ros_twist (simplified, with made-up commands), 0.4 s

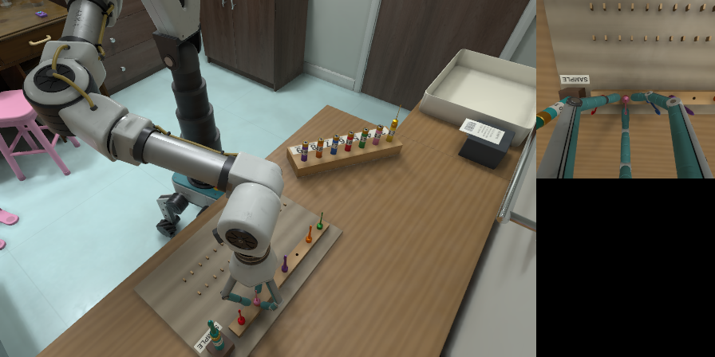R 572 -562 50, 0 0 -100, 67 74 0, 24, tips 0 -19 200, 16 9 199, -16 9 200. Base. Camera 724 -790 724, -31 60 -74, 89 45 -1

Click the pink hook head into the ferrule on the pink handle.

twist: {linear: {x: 0.001, y: 0.001, z: -0.016}, angular: {x: 0.00, y: 0.00, z: 0.00}}
gripper: {position: 0.024}
thumb: {thumb_x: 0.000, thumb_y: 0.000, thumb_z: 0.000}
index: {index_x: 0.000, index_y: 0.000, index_z: 0.000}
middle: {middle_x: 0.000, middle_y: 0.000, middle_z: 0.000}
cmd_vel: {linear: {x: 0.000, y: 0.000}, angular: {z: 0.000}}
